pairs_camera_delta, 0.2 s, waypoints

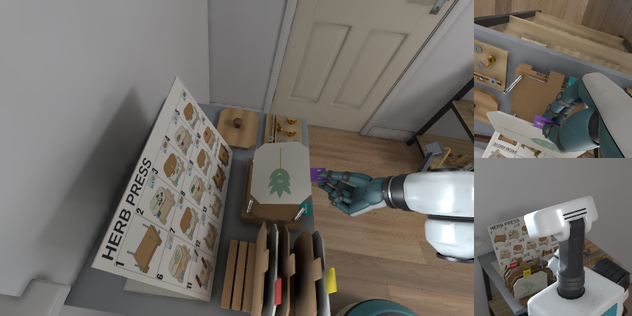R 200 44 543, -81 -32 48, 21 61 76, 0, tips 14 40 124, 22 53 125, 6 53 124, -10 43 56, -22 42 51. Base. Camera 608, 8 -59 -80

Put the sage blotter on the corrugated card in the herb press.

position x=-2 y=+20 z=+27 rotation rx=+0.1 ry=-0.8 rz=+0.6 grip=+1 thumb thumb_x=+2 thumb_y=+22 thumb_z=-10 index index_x=-2 index_y=-14 index_z=-6 middle middle_x=-1 middle_y=-10 middle_z=-6 ring ring_x=+0 ring_y=+0 ring_z=+0 little little_x=+0 little_y=+0 little_z=+0 | base forward=+0 left=+0 turn_left=+0.0
